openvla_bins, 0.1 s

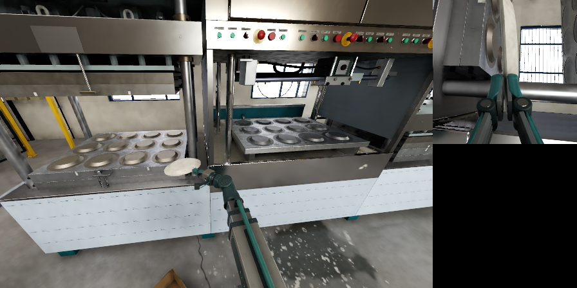R -119 155 822, -74 -16 65, -10 -93 -35, 2. Base. Camera 1510, 0 -90 -43

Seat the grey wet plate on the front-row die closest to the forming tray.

112 126 138 128 128 128 0 128 128 128
